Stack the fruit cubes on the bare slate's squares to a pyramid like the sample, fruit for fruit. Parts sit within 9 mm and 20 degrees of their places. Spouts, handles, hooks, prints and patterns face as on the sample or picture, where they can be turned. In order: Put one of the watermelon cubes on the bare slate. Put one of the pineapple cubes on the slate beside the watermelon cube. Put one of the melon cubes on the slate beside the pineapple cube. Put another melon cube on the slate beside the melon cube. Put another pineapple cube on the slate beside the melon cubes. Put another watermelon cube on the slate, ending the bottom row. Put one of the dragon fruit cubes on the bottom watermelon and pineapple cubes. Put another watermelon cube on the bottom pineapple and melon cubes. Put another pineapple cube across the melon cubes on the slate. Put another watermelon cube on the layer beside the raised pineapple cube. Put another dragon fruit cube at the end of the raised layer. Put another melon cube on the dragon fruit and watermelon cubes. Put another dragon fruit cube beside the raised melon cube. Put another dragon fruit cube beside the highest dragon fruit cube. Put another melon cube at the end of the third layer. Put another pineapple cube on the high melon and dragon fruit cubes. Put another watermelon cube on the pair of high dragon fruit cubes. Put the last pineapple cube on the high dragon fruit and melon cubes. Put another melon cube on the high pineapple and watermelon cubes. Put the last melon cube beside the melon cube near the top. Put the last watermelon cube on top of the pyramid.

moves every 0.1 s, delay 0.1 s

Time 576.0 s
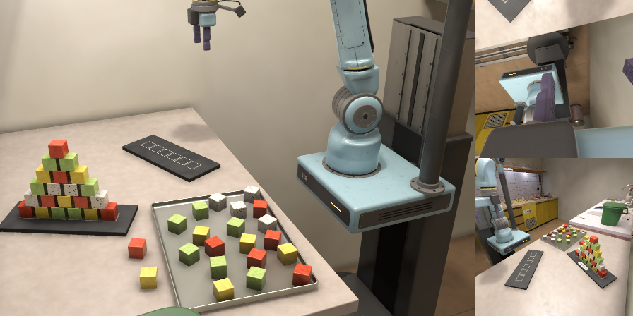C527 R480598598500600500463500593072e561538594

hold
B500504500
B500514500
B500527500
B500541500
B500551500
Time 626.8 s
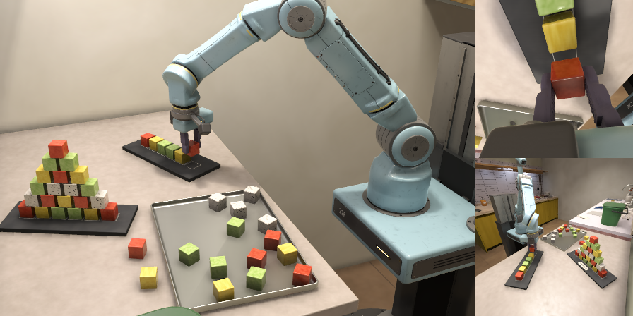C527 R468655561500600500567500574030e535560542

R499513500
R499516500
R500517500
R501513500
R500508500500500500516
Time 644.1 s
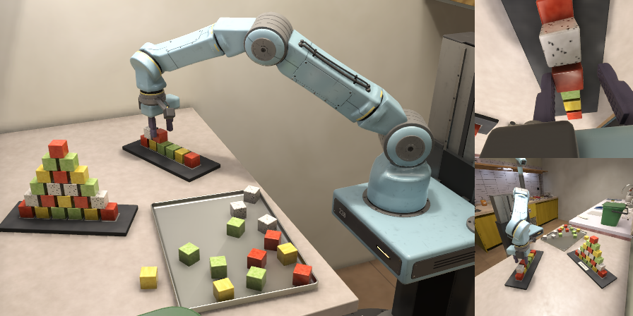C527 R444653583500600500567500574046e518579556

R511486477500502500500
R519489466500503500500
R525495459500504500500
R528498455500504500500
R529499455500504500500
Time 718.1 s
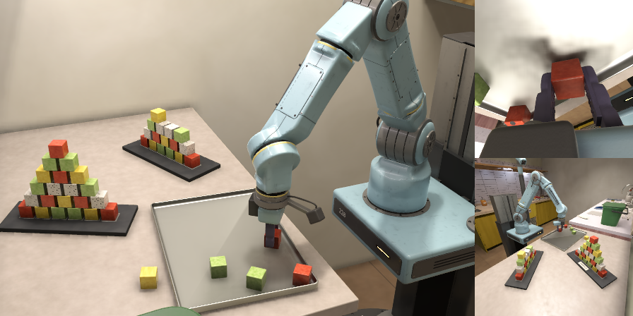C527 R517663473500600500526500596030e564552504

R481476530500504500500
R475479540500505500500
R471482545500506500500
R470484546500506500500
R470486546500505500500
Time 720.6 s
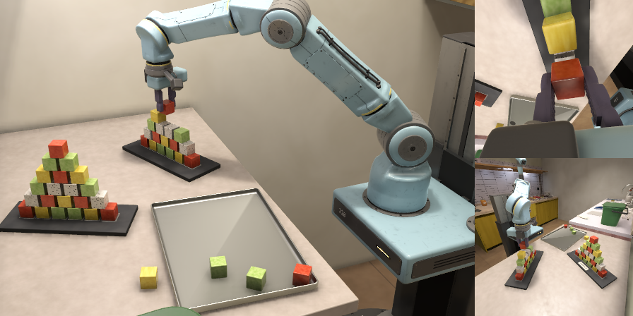C527 R451633577500600500568500574030e527568550

hold
hold
hold
R500506500
R500513500
R500517500
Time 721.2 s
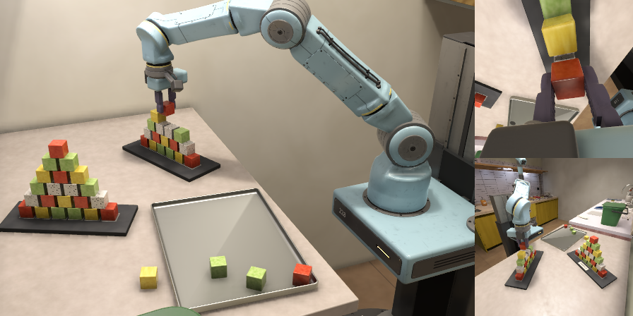C527 R451634577500600500568500574030e527568550

R499517500
R500513500e497504496
R500508500500500500517
hold
hold
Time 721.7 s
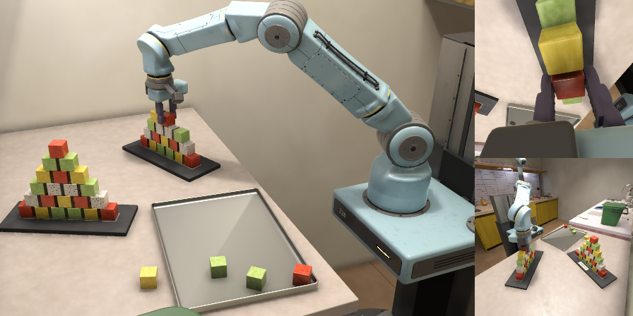C527 R451641577500600500568500574035e525570549

hold
hold
hold
R500495499
R499489496
R498480489500498500500
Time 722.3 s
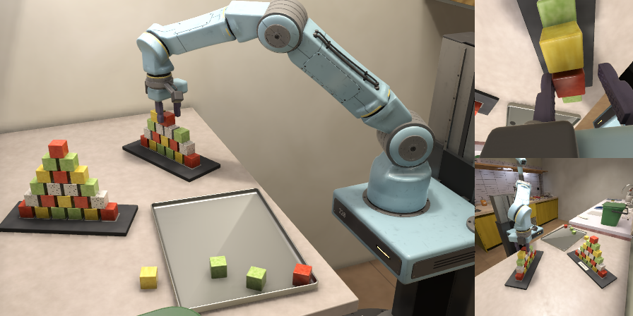C527 R451640577500600500568500574047e525570549

R497476480500495500500
R499481465500493500500
R501492452500492500500
R502500445500492500500
R504504445500492500500
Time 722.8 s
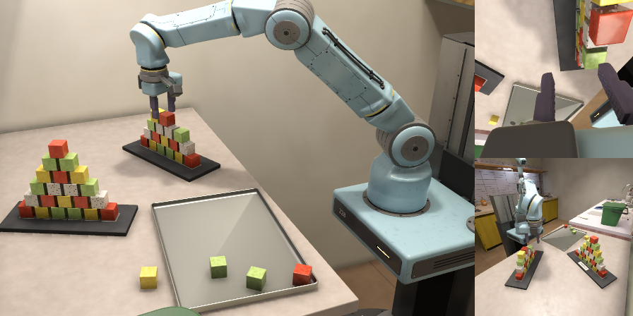C527 R450632559500600500559500581047e528566542

R504507445500491500500
R504509443500491500500
R504510445500492500500
R505510445500492500500
R505511445500491500500
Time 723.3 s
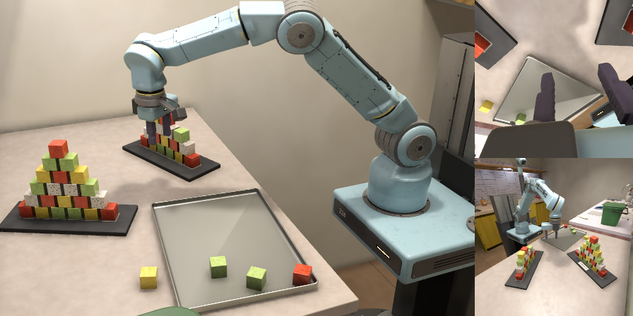C527 R452636529500600500546500589047e532565529

R505512446500491500500
R504512445499491500500
R504512445499492500500
R504512446500492500500
R505513446500491500500
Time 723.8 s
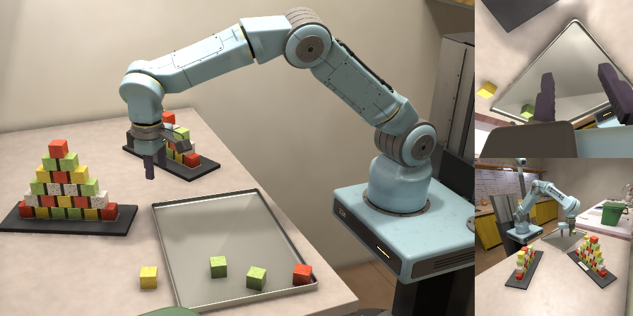C527 R455642499500600500531500595047e533569516

R505512446500491500500
R505513446500492500500
R505513445500491500500
R505514445500491500500
R505514447500492500500
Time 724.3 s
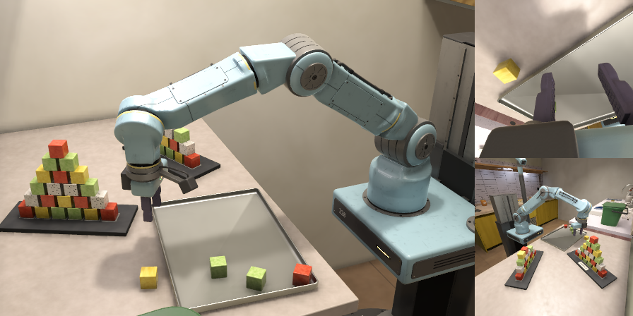C527 R458649469500600500514500599047e531578502

R504514447499492500500
R504513453499491500500
R504512463500491501500
R502510477500493501500
R501509487500495500500
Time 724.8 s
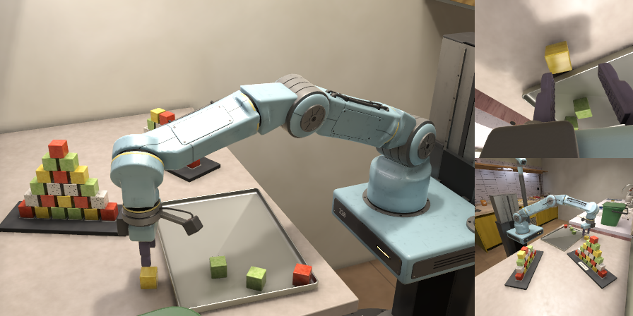C527 R460656445500600500498500600047e529595490

R500505496500497500500
hold
R500499500
hold
hold
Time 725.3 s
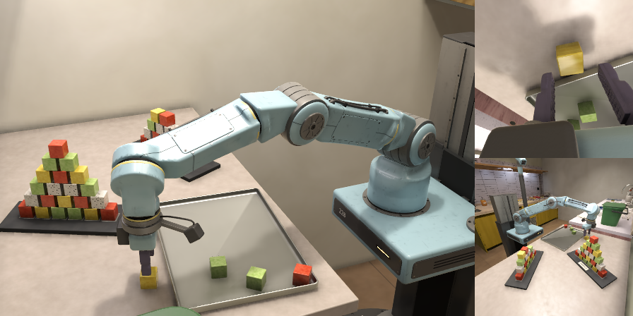C527 R460658443500600500495500600047e528598488

R500505501
R499511501
R499514501500501500500
R499513502
R500510503
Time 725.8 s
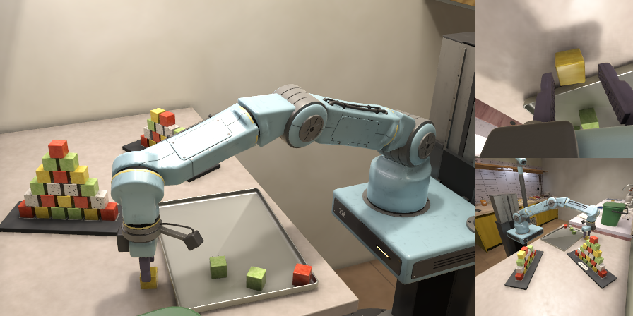C527 R460662444500600500496500600047e528599488

R500506502
R500502501
hold
hold
R500500500500500500483
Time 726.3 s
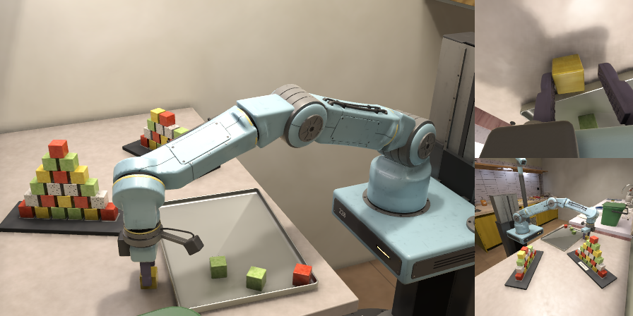C527 R460665444500600500496500600047e527599488

hold
hold
hold
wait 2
R500495501
R500489502
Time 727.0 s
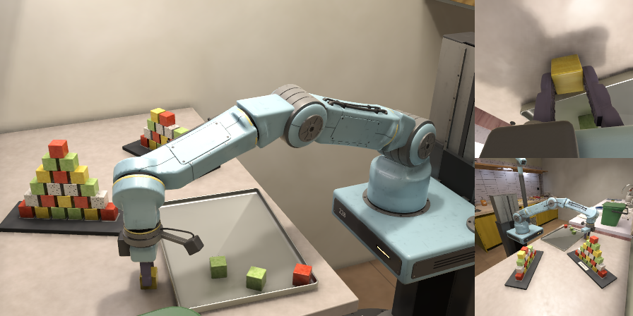C527 R460665444500600500496500600030e527599488

R499480509500502500500
R499476519500505500500
R499476533499507500500
R500479544500508500500
R499482550500508500500
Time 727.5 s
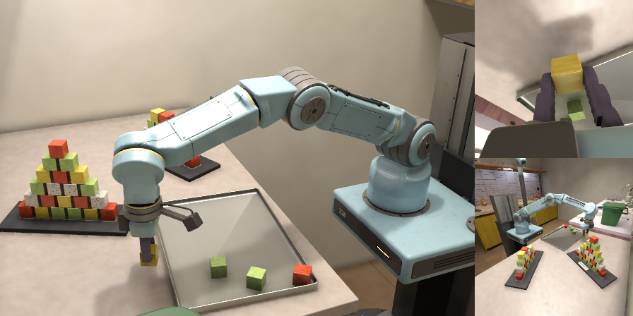C527 R459655453500600500502500600030e529589493

R500484550500508500500
R499486552500509499500
R499488551500509499500
R499488552500508500500
R500488552501508500500
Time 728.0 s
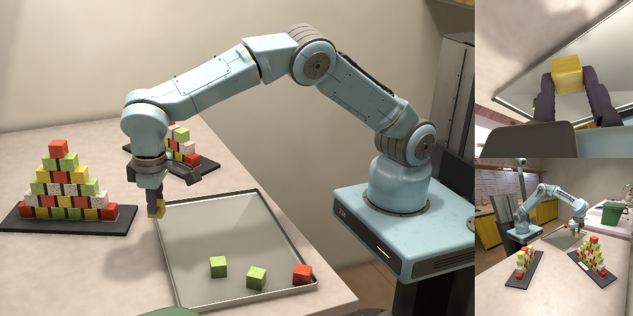C527 R459647480500600499518501598030e533573506

R499488551501508500500e506485519
R499489551500509500500
R499489552500509500500
R499490552500508500500
R499490551500508500500
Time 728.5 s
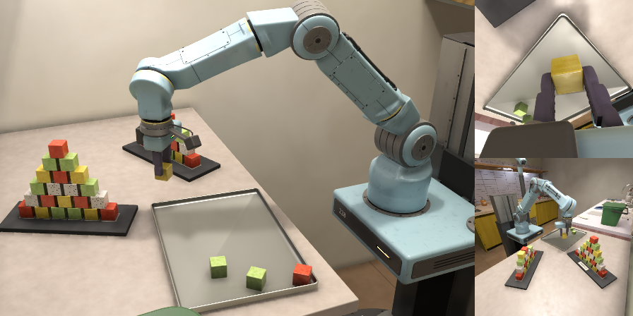C527 R459640508500600500533500594030e536564519

R500490551500509500500
R499490552500509500500
R499490552500508499500
R499490552500508499500
R499490552500508500500
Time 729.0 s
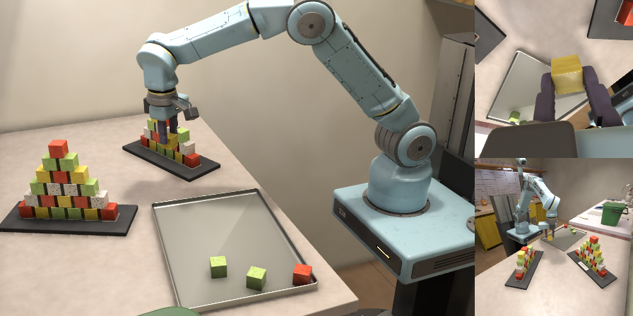C527 R458635536500600500548500588030e537560531

R499491552501509500500
R499492551501509500500
R499494544500508500500
R500496537500508500500
R500500524500507500500
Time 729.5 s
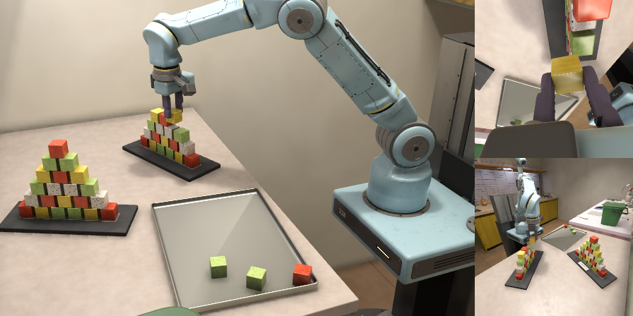C527 R458630563500600500561500579030e535561542

R500503512500506500500
R500503505
R500501501
hold
hold
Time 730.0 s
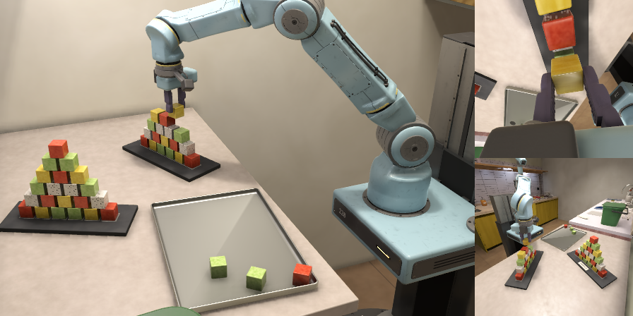C527 R458631571500600500568500574030e534562545

hold
R499507500
R499514500
R499518500
R500516500
R500512500
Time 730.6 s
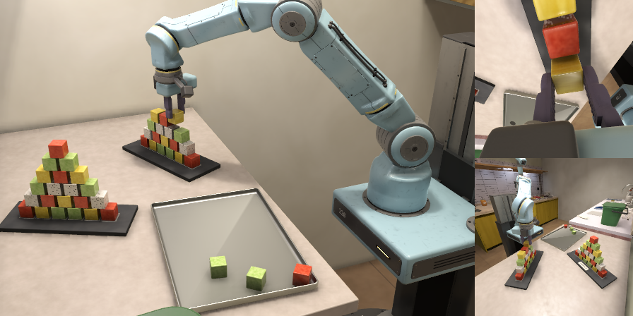C527 R458636571500600500568500574030e532563545

R500508500500500500516
hold
R500501500
hold
hold
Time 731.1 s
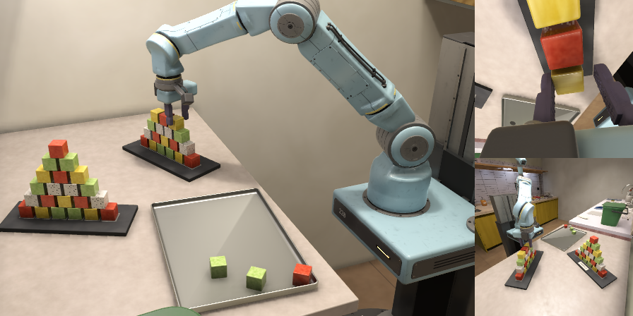C527 R458640571500600500568500574046e531564545

hold
R499495499
R499489497500501500500
R500483488500502500500
R502482477500504500500
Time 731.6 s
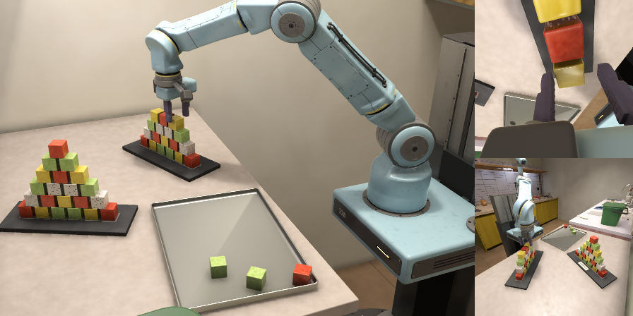C527 R457637570500600500568500573046e532563544

R506487463500506500500
R510496452500507500500
R513504447500508500500
R513507447500508500500
R513509448500508500500
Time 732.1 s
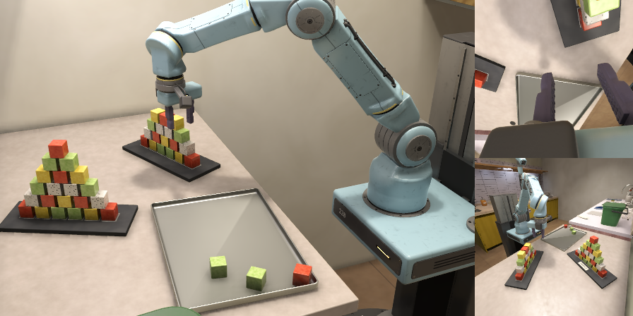C527 R462633546500600500577500564046e538559534

R514509449500507500500
R514510449500507500500
R514511448500508500500
R514512448499508500500e510502471
R514512448499508500500
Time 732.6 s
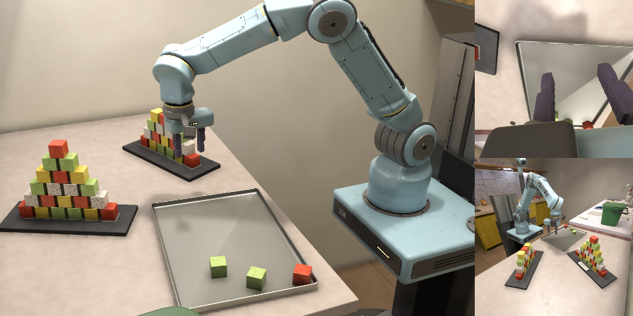C527 R469639518500600500585500552046e545557520

R513512448500507500500
R514512449500507499500
R514512449500508500500
R514512449500508500500
R514512448499507500500
